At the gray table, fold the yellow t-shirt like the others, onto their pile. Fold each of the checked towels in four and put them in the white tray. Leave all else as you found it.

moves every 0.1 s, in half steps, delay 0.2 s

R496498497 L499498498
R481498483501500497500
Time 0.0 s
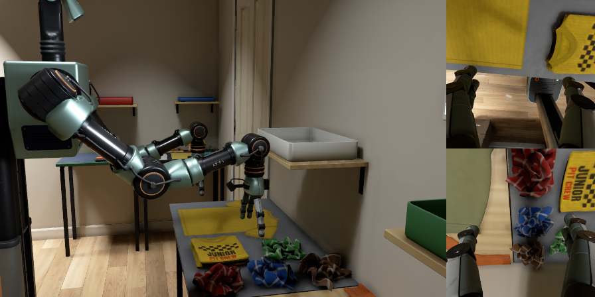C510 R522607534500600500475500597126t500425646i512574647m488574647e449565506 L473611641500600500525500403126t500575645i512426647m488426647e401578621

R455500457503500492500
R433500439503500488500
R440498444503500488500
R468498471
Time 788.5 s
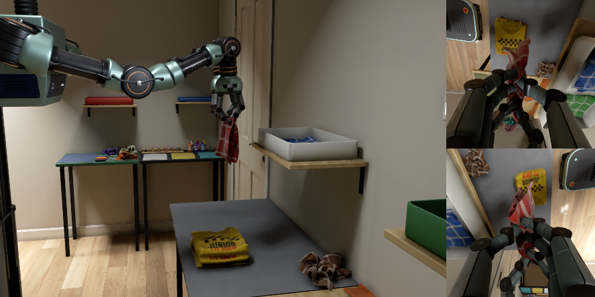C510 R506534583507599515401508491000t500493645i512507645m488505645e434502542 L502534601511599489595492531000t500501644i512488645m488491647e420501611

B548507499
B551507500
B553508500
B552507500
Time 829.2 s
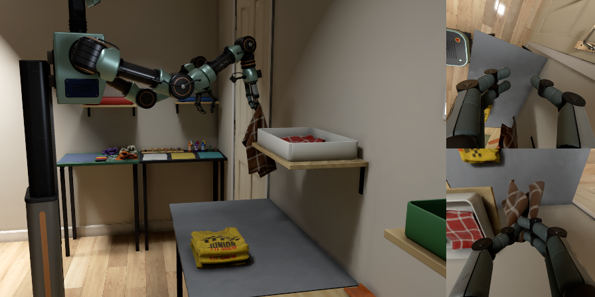C510 R530526652519598506478499598000t500494646i512504646m488505647e456507618 L478540751518598507584481551030t500524645i512477647m488477646e404524720

hold
hold
hold
hold
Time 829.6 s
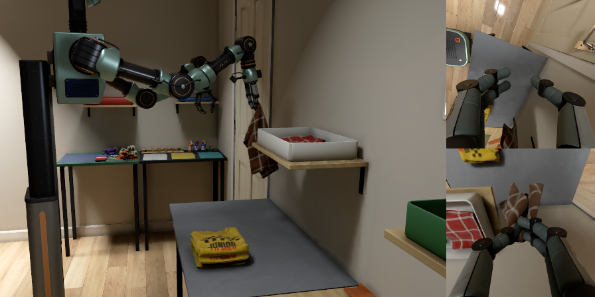C510 R530526652519598506478499598000t500494646i512504646m488505647e456507618 L478540751518598507584481551030t500524645i512477647m488477646e404524720

hold
hold
hold
hold
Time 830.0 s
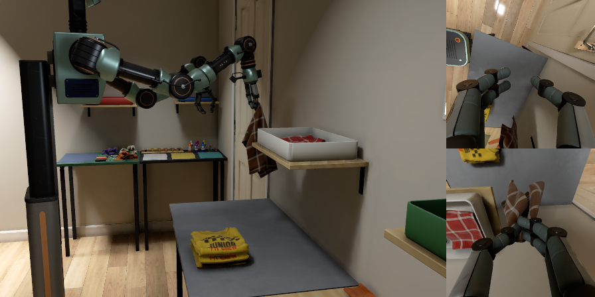C510 R530526652519598506478499598000t500494646i512504646m488505647e456507618 L478540751518598507584481551030t500524645i512477647m488477646e404524720

hold
hold
hold
hold
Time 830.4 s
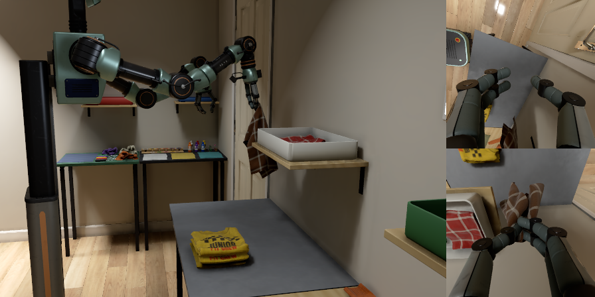C510 R530526652519598506478499598000t500494646i512504646m488505647e456507618 L478540751518598507584481551030t500524645i512477647m488477646e404524720

hold
hold
hold
hold
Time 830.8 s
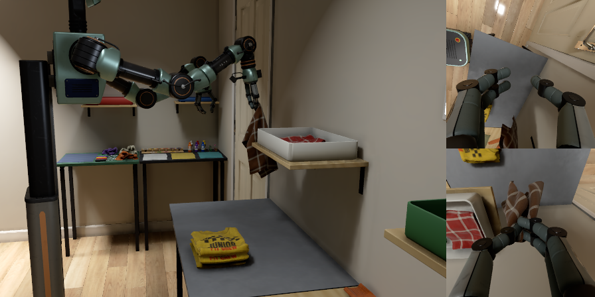C510 R530526652519598506478499598000t500494646i512504646m488505647e456507618 L478540751518598507584481551030t500524645i512477647m488477646e404524720

hold
hold
R494498505500504500500 L501504488496498497500t500502500i500498500m500498500
R490498511503506501500 L504510480494498496500t500505500i500495500m500495500
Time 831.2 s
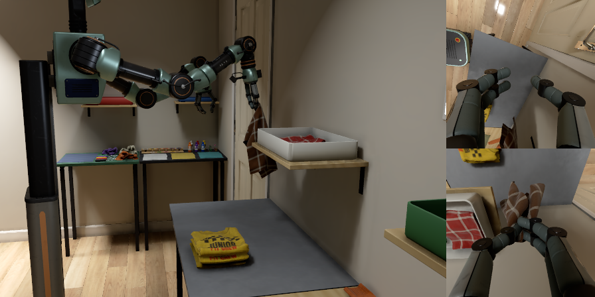C510 R530526652519598506478499598000t500494646i512504646m488505647e456507618 L478540751518598507584481551030t500524645i512477647m488477646e404524720

R488496517503508501500 L505516473493498494500
R488498517503510501500 L507516472490496494500
R487498519503512501500 L507518468489496492500t500501500
R485498520504512500500 L507520468489496492500
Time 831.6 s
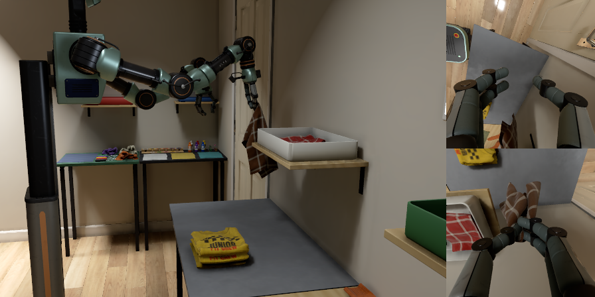C510 R529526654519598506482497598000t500494646i512504646m488505647e455507619 L479543747520598504583481552038t500528645i512473647m488473646e404526719

R483496521504512500500 L508522465489496492500
R483498521504512503500 L512520464488496493500
R484498523504512503500 L511522462488496493500
R483498526504514503500 L510524460486496493500
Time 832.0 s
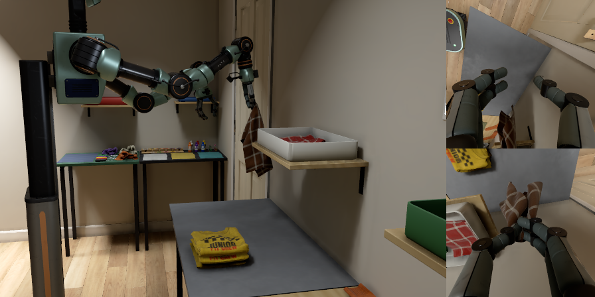C510 R527526659519598507491495599000t500494646i512504646m488505647e454507622 L481547741525597497580481556040t500529645i512472647m488472646e402529716

R483498526505514502500 L510526460486494493500
R483498526504514500500 L512524459487494491500
R482498526504514500500 L511526457487496491500
R482498526504516503500 L511524457485496492500
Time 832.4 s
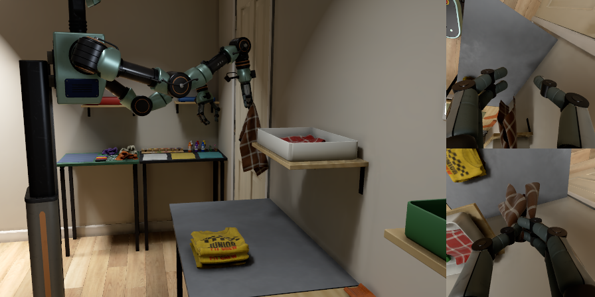C510 R525526664518598508500492600000t500494646i512504646m488505647e452506625 L484552733530595488578483561040t500529645i512472647m488472646e400533713

R483496526504516503500 L512526459485496492500
R484496527505514502500 L513526458485494492500
R482498528505514502500 L513528456485494492500
R482498526504514503500 L511526457485496492500
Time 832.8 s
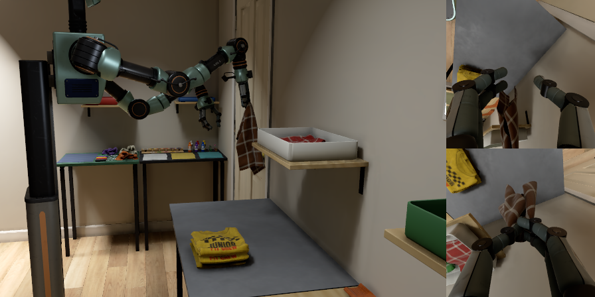C510 R522526670517598508511490599000t500494646i512503646m488505647e451505628 L487558724536591480574485565040t500529645i512472647m488472646e398537709

R482496524504516503500 L511526457485496492500
R482496524505516502500 L512524459486496493500
R483498526505514502500 L510524460486496493500
R483500526503512501500 L511524462486496493500
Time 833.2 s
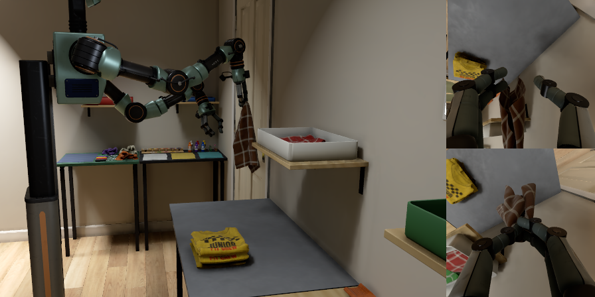C510 R519526676516598509522487597000t500494646i512503646m488505647e449503631 L490564715542586472571488569040t500529645i512472647m488472646e395540705

R484498523503512501500 L511524462486496493500
R484498523504514503500 L512522464486496493500
R484496523504514503500 L510520464486496493500
R485496520503512501500 L508520465488498494500
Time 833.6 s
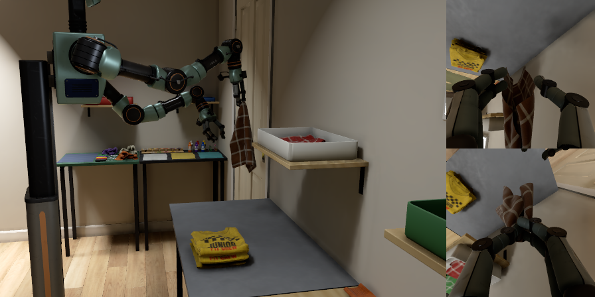C510 R516526682516598510531485594000t500494646i512503646m488505647e447502633 L493569707546581464569493572040t500529645i512472647m488472646e393543701

R486498518503510501500 L507518468488498494500
R486498518504510503500 L506518471489498496500
R487498515504510503500 L507516472489498496500
R489498514503508501500 L506514475491498495500
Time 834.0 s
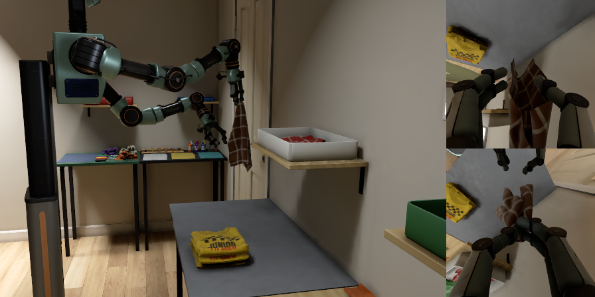C510 R514526686516598511540484590000t500494646i512503646m488505647e446500636 L495574700550576458567497574040t500529645i512472647m488472646e392544699

L502508486
L499502494
hold
R496498497
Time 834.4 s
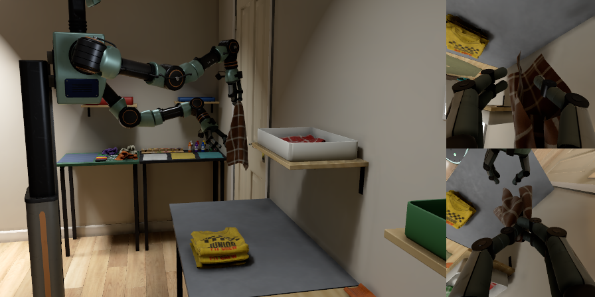C510 R512526690515598512545483588000t500494646i512503646m488505647e445499637 L497577695552572454566500575040t500529645i512472647m488472646e391545697

hold
hold
R494498496
L499498498
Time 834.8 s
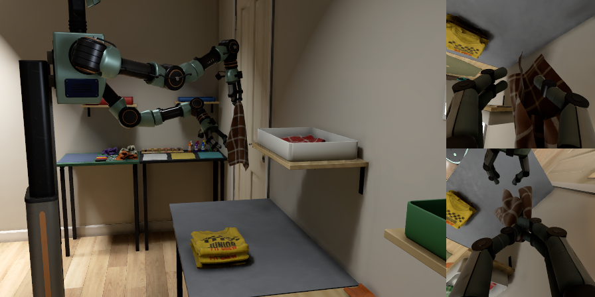C510 R512526690515598512545483588000t500494646i512503646m488505647e445499637 L497577695552572454566500575040t500529645i512472647m488472646e391545697

hold
hold
hold
hold
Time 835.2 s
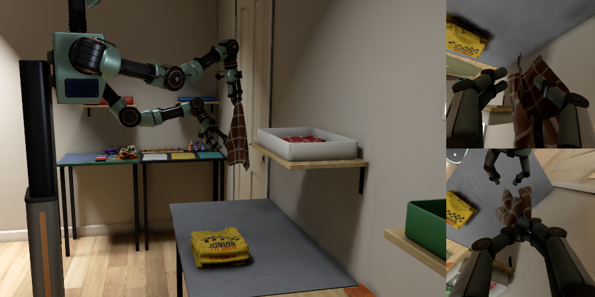C510 R512526690515598512545483588000t500494646i512503646m488505647e445500637 L497577695552572454566500575040t500529645i512472647m488472646e391545697

Ri500482490
hold
hold
hold
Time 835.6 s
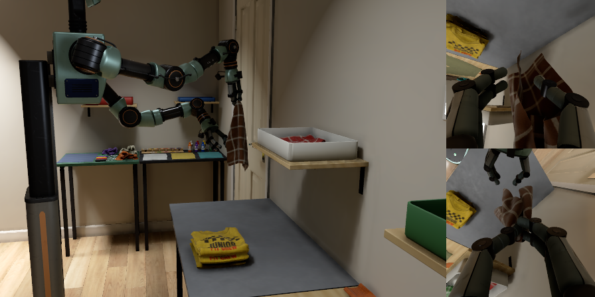C510 R512526690515598512545483588000t500494646i512503646m488505647e445500637 L497577695552572454566500575040t500529645i512472647m488472646e391545697

hold
hold
hold
hold
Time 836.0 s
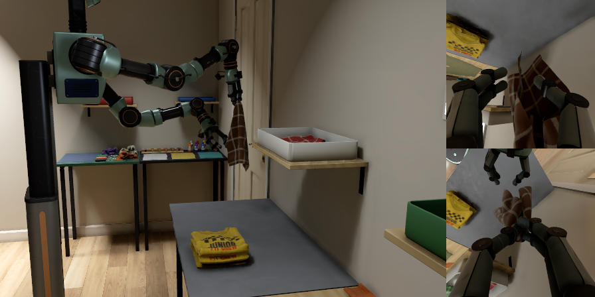C510 R512526690515598512545483588000t500494646i512503646m488505647e445500637 L497577695552572454566500575040t500529645i512472647m488472646e391545697

hold
hold
hold
hold
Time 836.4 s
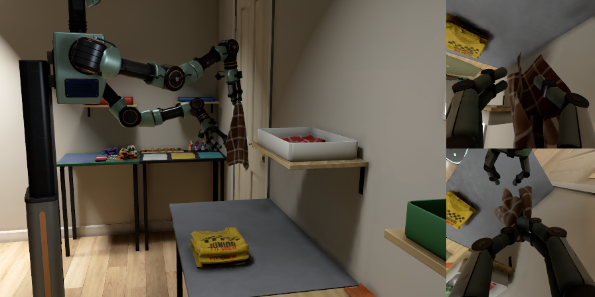C510 R512526690515598512545483588000t500494646i512503646m488505647e445500637 L497577695552572454566500575040t500529645i512472647m488472646e391545697

hold
hold
hold
hold
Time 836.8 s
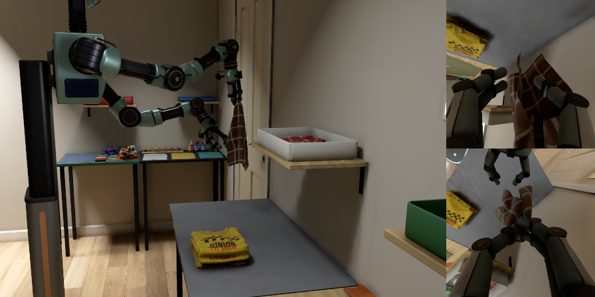C510 R512526690515598512545483588000t500494646i512503646m488505647e445500637 L497577695552572454566500575040t500529645i512472647m488472646e391545697

hold
hold
hold
hold
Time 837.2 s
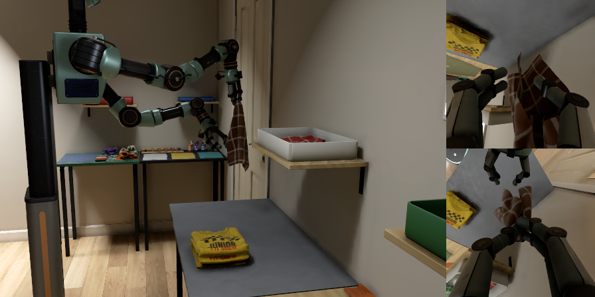C510 R512526690515598512545483588000t500494646i512503646m488505647e445500637 L497577695552572454566500575040t500529645i512472647m488472646e391545697

hold
hold
hold
hold
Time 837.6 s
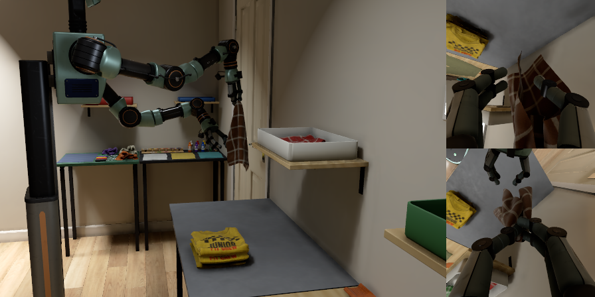C510 R512526690515598512545483588000t500494646i512503646m488505647e445500637 L497577695552572454566500575040t500529645i512472647m488472646e391545697

hold
hold
hold
hold
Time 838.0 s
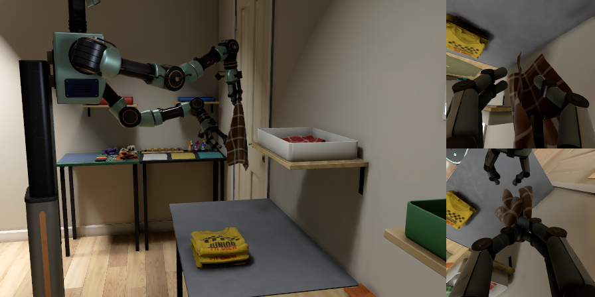C510 R512526690515598512545483588000t500494646i512503646m488505647e445500637 L497577695552572454566500575040t500529645i512472647m488472646e391545697

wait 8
L506510490
L516524482
L519530475
L519530475
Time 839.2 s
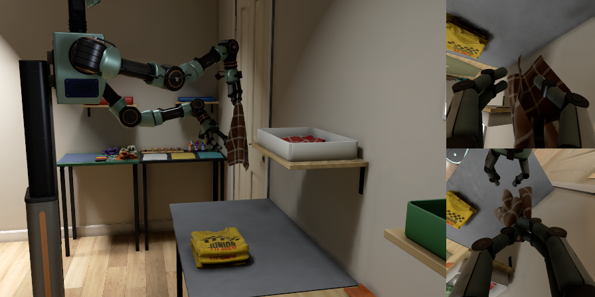C510 R512526690515598512545483588000t500494646i512503646m488505647e445500637 L498579694552572454566500575040t500529645i512472647m488472646e391545697

L519528475
L518528476500498500500
L518530476
L516528477
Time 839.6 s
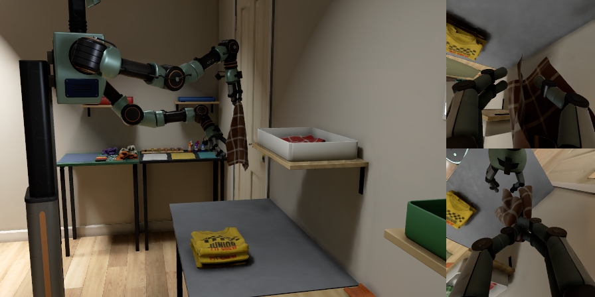C510 R512526690515598512545483588000t500494646i512503646m488505647e445500637 L503585689552572454566500575040t500529645i512472647m488472646e394542695

L509516487500500500500
L502504495
hold
hold
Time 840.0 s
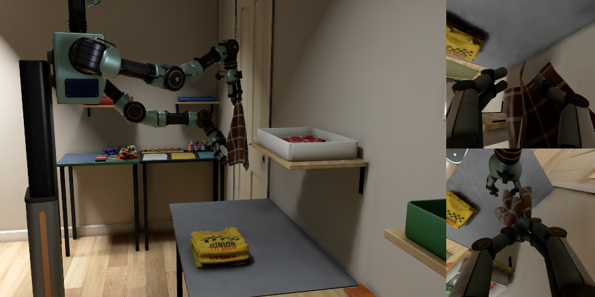C510 R512526690515598512545483588000t500494646i512503646m488505647e445500637 L506591686552572454566500575040t500529645i512472647m488472646e397539695

hold
hold
Lt500495500i500505500m500505500
hold
Lt500495500i500505500m500505500
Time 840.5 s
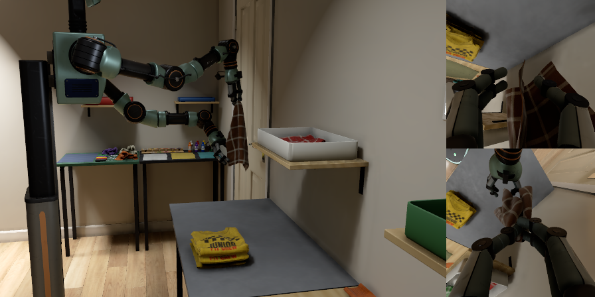C510 R512526690515598512545483588000t500494646i512503646m488505647e445500637 L506591686552572454566500576040t500529645i512472647m488472646e398539695

Lt500495500i500505500m500505500
Lt500495500i500505500m500505500
Lt500495500i500505500m500505500
Lt500495500i500505500m500505500
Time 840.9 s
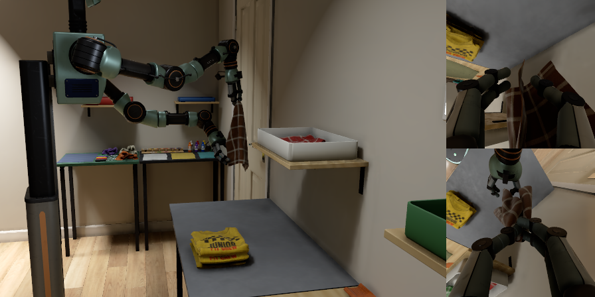C510 R512526690515598512545483588000t500494646i512503646m488505647e445500637 L506591686552572454566500576028t500523645i512478647m488478646e398539695

Lt500495500i500505500m500505500
Lt500495500i500505500m500505500
Lt500495500i500505500m500505500
Lt500495500i500505500m500505500
